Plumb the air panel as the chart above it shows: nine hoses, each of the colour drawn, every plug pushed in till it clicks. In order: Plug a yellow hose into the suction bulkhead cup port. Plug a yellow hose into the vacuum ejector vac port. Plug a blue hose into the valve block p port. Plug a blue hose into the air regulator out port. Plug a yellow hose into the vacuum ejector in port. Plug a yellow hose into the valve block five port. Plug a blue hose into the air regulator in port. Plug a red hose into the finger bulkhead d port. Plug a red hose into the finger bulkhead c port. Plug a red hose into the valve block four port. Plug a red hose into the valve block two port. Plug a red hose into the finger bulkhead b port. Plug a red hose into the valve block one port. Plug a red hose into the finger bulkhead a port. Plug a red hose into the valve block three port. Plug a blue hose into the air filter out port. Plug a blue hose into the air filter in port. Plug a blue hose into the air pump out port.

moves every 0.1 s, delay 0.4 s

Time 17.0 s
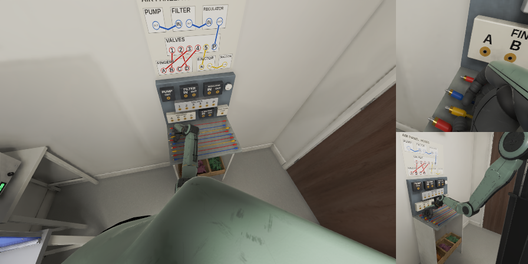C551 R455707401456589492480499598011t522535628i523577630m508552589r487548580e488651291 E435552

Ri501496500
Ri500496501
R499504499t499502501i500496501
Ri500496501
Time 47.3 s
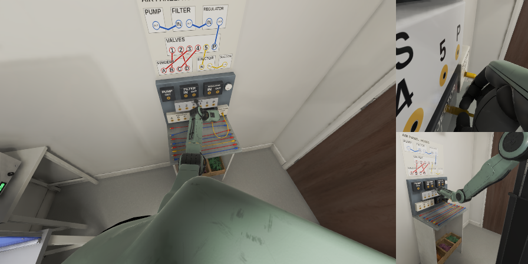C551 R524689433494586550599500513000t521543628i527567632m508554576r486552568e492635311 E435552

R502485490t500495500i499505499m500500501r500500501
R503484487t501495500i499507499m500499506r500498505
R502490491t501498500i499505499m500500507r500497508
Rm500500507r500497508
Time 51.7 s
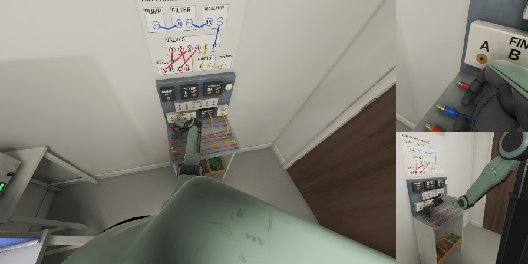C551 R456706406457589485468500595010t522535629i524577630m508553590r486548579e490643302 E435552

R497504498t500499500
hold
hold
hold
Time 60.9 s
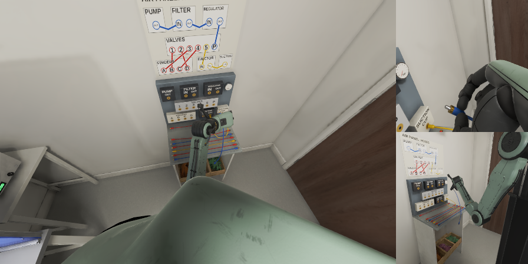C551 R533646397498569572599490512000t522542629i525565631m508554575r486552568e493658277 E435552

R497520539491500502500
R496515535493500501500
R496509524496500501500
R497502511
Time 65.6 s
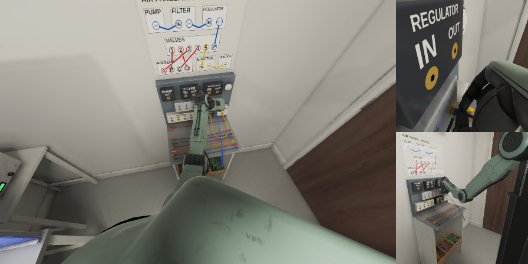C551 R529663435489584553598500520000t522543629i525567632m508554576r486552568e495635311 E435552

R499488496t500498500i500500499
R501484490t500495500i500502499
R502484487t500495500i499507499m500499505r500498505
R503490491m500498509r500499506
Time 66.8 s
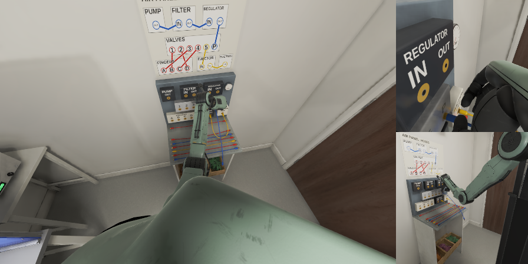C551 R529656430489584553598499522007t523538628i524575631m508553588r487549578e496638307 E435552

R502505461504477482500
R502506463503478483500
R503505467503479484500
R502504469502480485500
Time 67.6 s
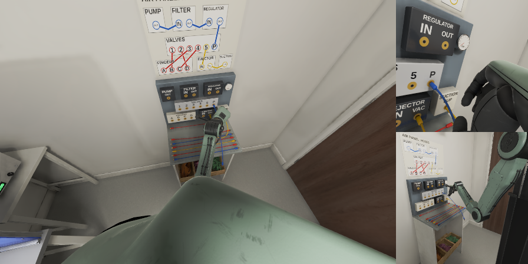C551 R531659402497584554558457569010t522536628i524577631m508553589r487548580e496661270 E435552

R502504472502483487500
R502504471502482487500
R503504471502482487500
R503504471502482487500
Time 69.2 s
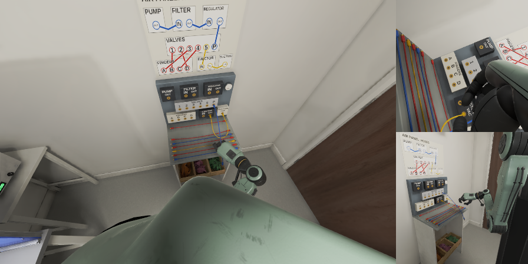C551 R534677352500574568417462541010t522536628i524577631m508553589r487548580e500665249 E435552

R502533495501480484500
R501514497499491493500
hold
hold
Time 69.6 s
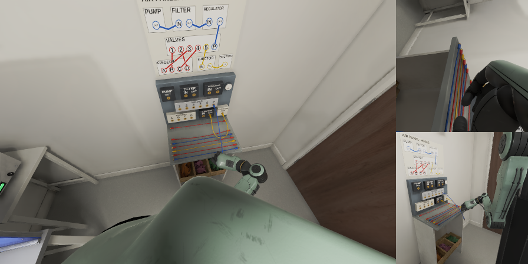C551 R534697348495571570400493500010t522536628i524577631m508553589r487548580e505663255 E435552

R501502501499500500500
R507509507497496501500
R514516513495492502500
R516518516495491502500
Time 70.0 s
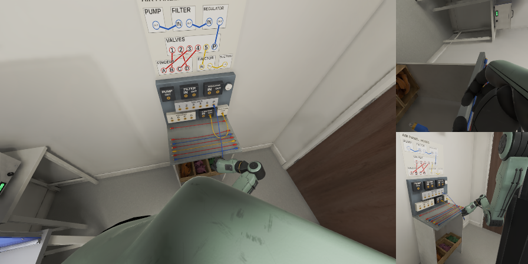C551 R535703347493572570401503487010t522536628i524577631m508553589r487548580e506663256 E435552

R515516514495492502500
R513514512495493501500
R509510509497494500500
R504505504498497500500
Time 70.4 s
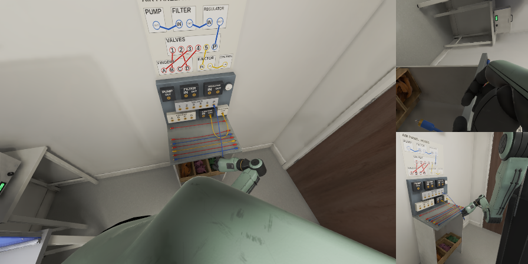C551 R539708351487574565402500479010t522536628i524577631m508553589r487548580e516658266 E435552

hold
hold
hold
R495508502502506497500
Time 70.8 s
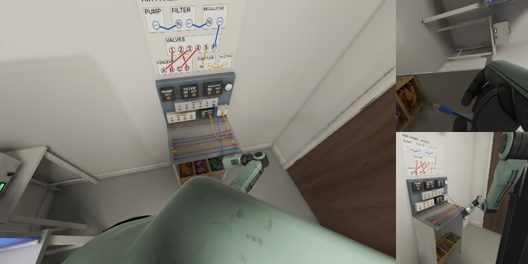C551 R543714355478577560405497470010t522536628i524577631m508553589r487548580e524651275 E435552

R491516504504510494500
R492518501504508495500
R497515498502504497500
R500509497501502499500
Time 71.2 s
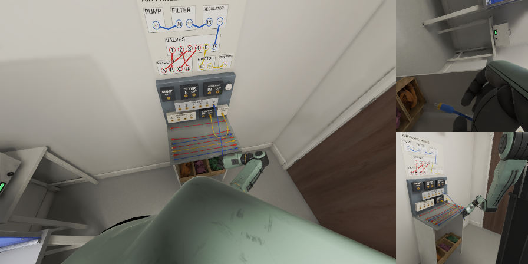C551 R543714356480578560404497471010t522536628i524577631m508553589r487548580e522653273 E435552

R501503499
hold
hold
Rt500502500i500498500
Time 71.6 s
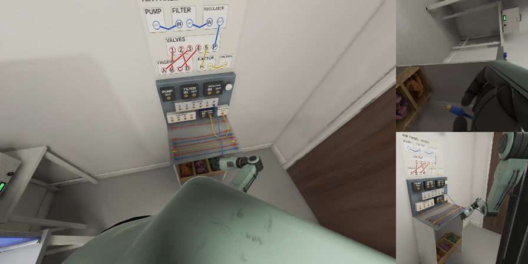C551 R541722356490576564402504480010t522536628i524577631m508553589r487548580e517657269 E435552

Rt500505500i500495500
Ri500495500
Ri501495500
Ri501495500
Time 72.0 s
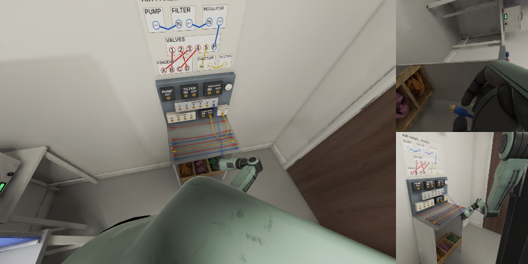C551 R541722356491576564402504481010t522536628i524577631m508553589r487548580e517657268 E435552

Rt500501500i501495500
Rt500502500i501494500
Rt500502499i500497498
Rt501508496i501493495m500500497r500500497
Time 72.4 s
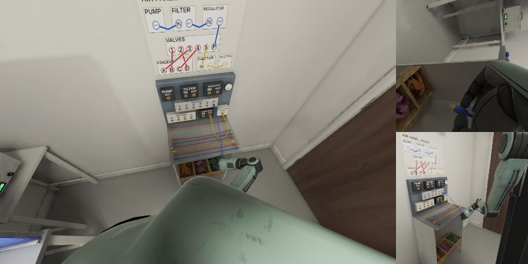C551 R541722356491576564402504481003t522540629i524571631m508553589r487548580e517657268 E435552

Rt502514492i502488491m500499496r500500496
Rt502514492i503487492
Rt502515493i503486492m500500496r500500496
Rm500500496
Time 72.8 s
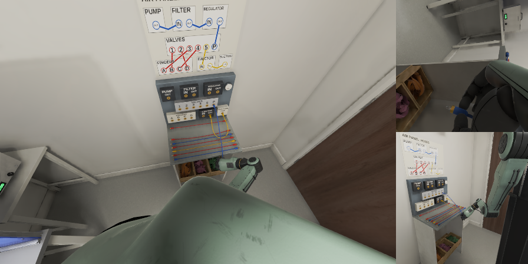C551 R541722356491576564402504481001t522540629i525568631m508553589r487548580e517657268 E435552

Rm500500496r500500497
Rm500500496r500501497
hold
Rm500500496r500501497
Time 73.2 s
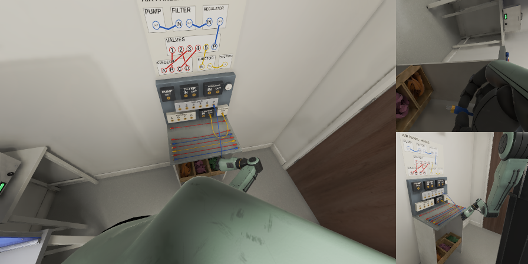C551 R541722356491576564402504481000t522543627i526567630m508552584r487548574e517657268 E435552

hold
R500499500m500501497r500501497
R500494499
R500487498
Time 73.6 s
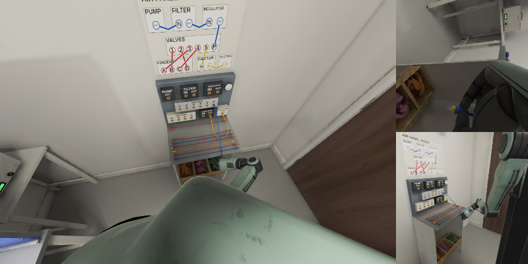C551 R541722356491576564402504481000t522543627i525567630m508552579r487549571e517657268 E435552

R501478497m500501500r500501499
R501475496
R500483497
hold
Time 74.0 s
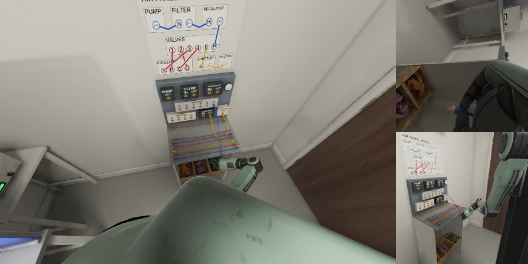C551 R541720356491576564402504481000t522543627i525567630m508553576r486550568e516657268 E435552

hold
hold
R500489502494511504500
R499479503488522507500
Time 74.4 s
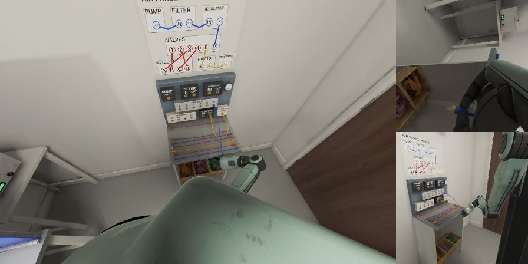C551 R541712354491576564402505481000t522543627i525567630m508554576r486551567e515658266 E435552

R498473505485524510500
R498470508484523512500
R500467511484522514500
R500464512484521516500
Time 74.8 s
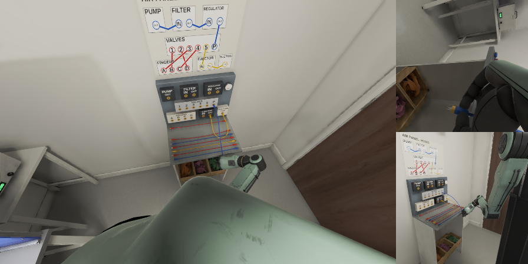C551 R541709355495580560400500492000t522543627i525567630m508554576r486551567e514659265 E435552

R500460514483520518500
R501458515483520519500
R502458516484520519500
R501458516484519520500
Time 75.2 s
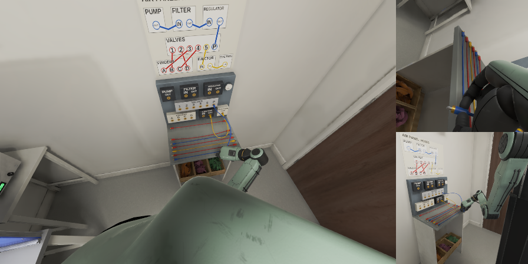C551 R541696357496592540406484529000t522543627i525567630m508554576r486551567e516657269 E435552

R501458516483520521500
R502457516483521521500
R502457517486523520500
R501457518489525519500
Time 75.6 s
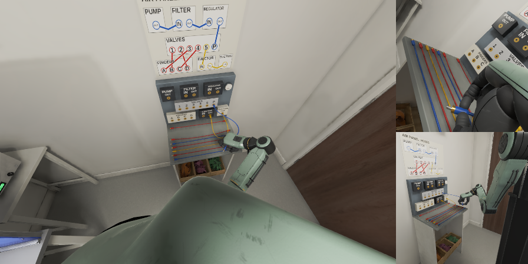C551 R541678364478596520426471561000t522543627i525567630m508554576r486551567e523651277 E435552

R499458520493528517500t504515493i503486493
R499459523497532515500
R497462525501535512500
R496464526504536509500
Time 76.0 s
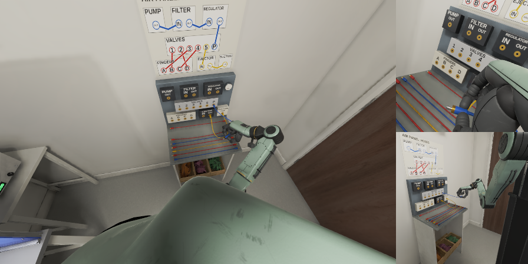C551 R540658371454588510461470587000t522543627i525567630m508554576r486551567e528646281 E435552

R495470525504535506500
R495476523503532505500
R495481524502529505500
R495489525499527504500
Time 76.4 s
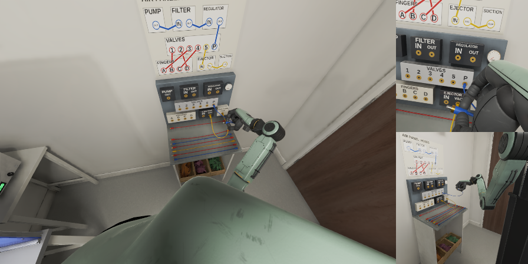C551 R540640382446578532513470595000t522543628i525567631m508554576r486551567e521651278 E435552

R495495525497525504500
R495499527496525504500
R496505529493525504500
R495511531490524504500
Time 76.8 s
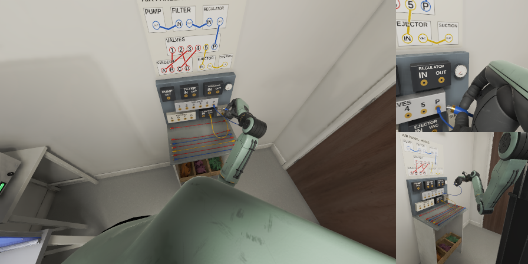C551 R539630394460573556556471577000t522543628i525567631m508554576r486551567e512653280 E435552

R495512533489524505500
R495514534489523505500
R495514534489522504500
R494513533491519504500
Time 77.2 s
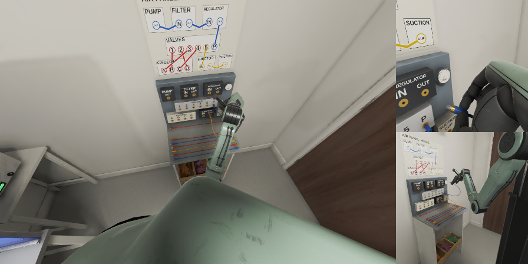C551 R538631406476575561583482553000t522543628i525567631m508554576r486551567e505649291 E435552

R493511531492515503500
R495507520494509501500
hold
hold
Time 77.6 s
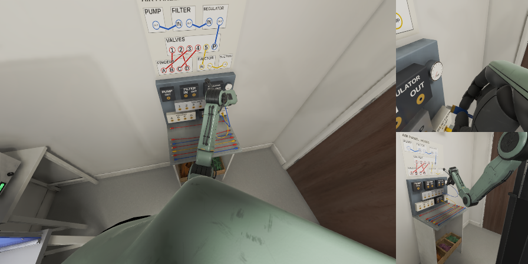C551 R537636421489583555597497525000t523543628i525567630m508554576r486551567e500636308 E435552

hold
hold
hold
hold
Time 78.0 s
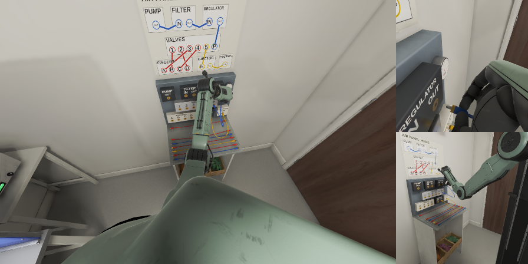C551 R535639428493586551599500514000t523543628i525566630m508554576r486551567e498630314 E435552

R500501500
hold
hold
R499500504500499500500
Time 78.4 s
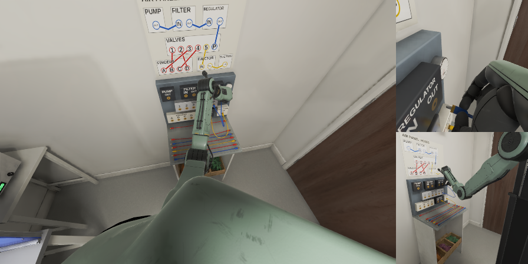C551 R535639428493586551599500514000t523543628i525566630m508554576r486551567e498630314 E435552

R498500508
R497499510500499500500
R497500509
R498499507
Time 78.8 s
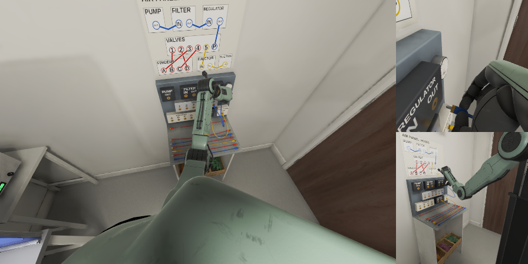C551 R535639428493586551599500514000t523543628i525566630m508554576r486551567e498630314 E435552

R499499505
R499497503
R499494502
hold
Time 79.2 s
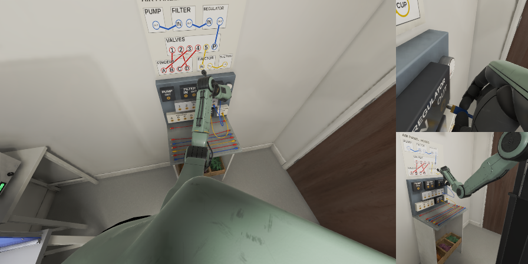C551 R534639432492586550599500516000t523543628i525566630m508554576r486551567e498627317 E435552

hold
hold
hold
R499498503t504520489i504481488
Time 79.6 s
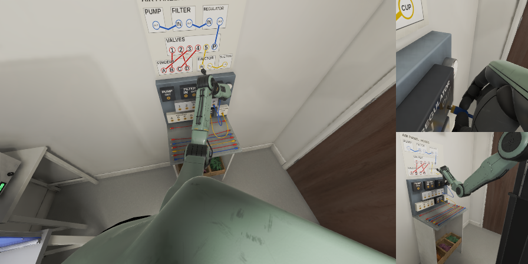C551 R534638433492586550599500515000t522543628i525566631m508554576r486551567e498626318 E435552

R497496505t505521488i505480487
R496495506t505523487i505479486
R496495506
R496497506
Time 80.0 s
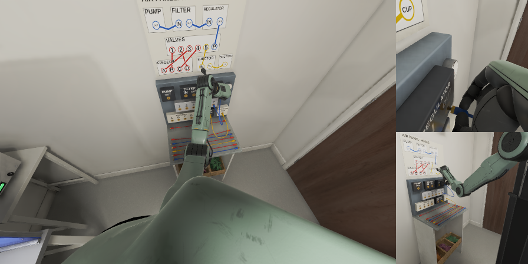C551 R534638433492586550599500515000t522543628i525566631m508554576r486551567e498626318 E435552

R496499507
hold
R497498505
R497498506
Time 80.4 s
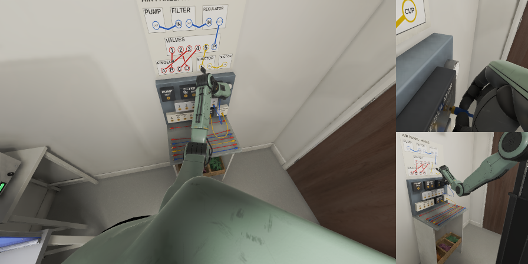C551 R533637434492586550599500515000t521543628i525567631m508554576r486551567e497625319 E435552

R497498506501499500500
hold
hold
R496498507
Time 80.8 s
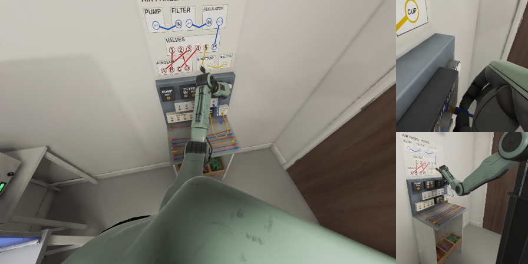C551 R533638435492586550599500515000t521543628i525567631m508554576r486551567e497624320 E435552

hold
Rt504522487i505477485
hold
hold
R498500501500500500500t504518490i504481488
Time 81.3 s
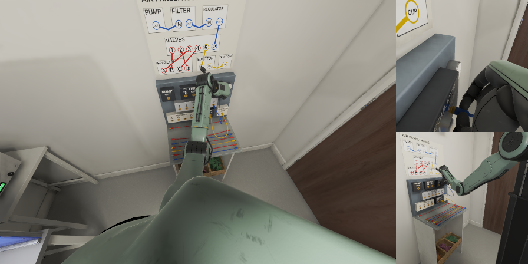C551 R533637436492586551599500515000t521543628i525567631m508554576r486551567e497624320 E435552

R498499501t502507497i502492496
R497499501t500499500i500499500
R497498501i500501500
R498494499t500499500
R499488496t500499499i500501499
R501484491t500497500i499502499
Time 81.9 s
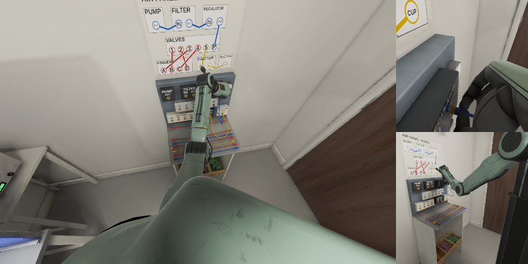C551 R533637435492586551599500515000t521543628i525567631m508554576r486551567e497624319 E435552

R502484487t501495500i499506499m500499503r500499503
R502490490t501497501m500498508r500497507
R501497497m500498509r500497508
Rm500499508r500499507
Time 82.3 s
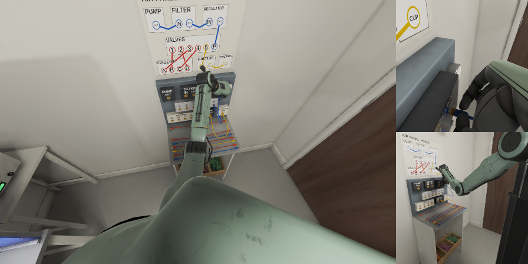C551 R533634434492586551599500515001t520541628i525569631m508554576r486551567e498624319 E435552

Rt501500500m499500506r500500505
Rr500500504
hold
R500499499
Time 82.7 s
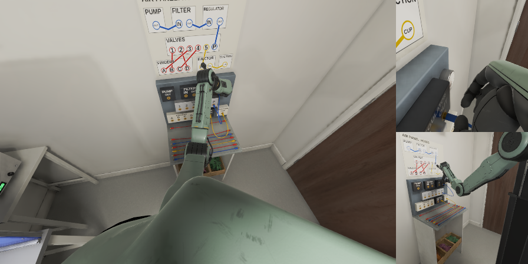C551 R534630431492586551599500515006t521538629i524575630m508552584r487548575e498625319 E435552

R500498499
hold
hold
hold
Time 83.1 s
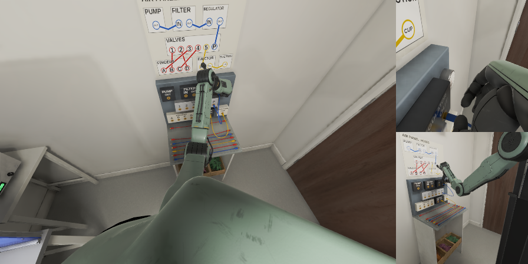C551 R534630431492586551599500515007t522538629i524575631m508552589r487548579e498625319 E435552

R496496484499492499500t500497500i500503500
R492492468497485499500
R490492461497482499500t500498500
R482498460497478499500
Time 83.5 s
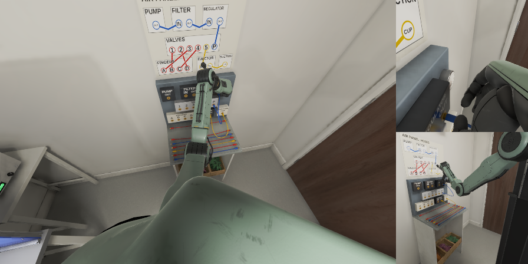C551 R534630431492586551599500515007t522538629i524575631m508552589r487548579e498625319 E435552

R474507461497474499500
R467515465498472500500
R463520468498472500500
R461524469499472500500
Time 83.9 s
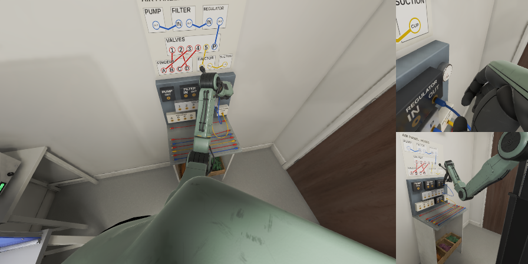C551 R528627415481588544591499541011t522535629i524578631m507552589r487548579e500635310 E435552

R459525470499471501500
R458526471499471501500
R458526472500472501500
R458528472500472501500
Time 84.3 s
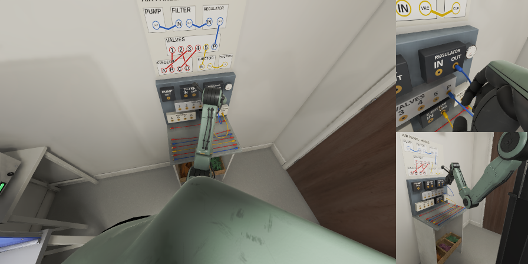C551 R511636400467589531567499574011t522535629i524578631m507552589r487548579e499646296 E435552

R461530473499474501500
R465534476499477501500
R470539481500480501500
R476546484500483501500
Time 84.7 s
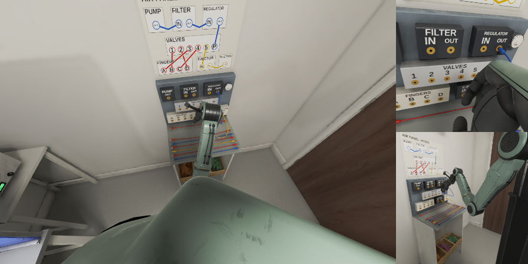C551 R493647388457589515531499595011t522535629i524578631m507552589r487548579e497654285 E435552

R480551486499486501500
R484554488499489501500
R486555490500490501500
R486556490501490500500
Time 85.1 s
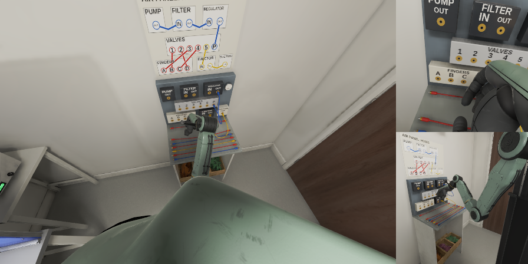C551 R479664378455589501501499600011t522535629i524578631m507552589r487548579e494659275 E435552

R487549491501492500500
R493528495500496500500
hold
hold
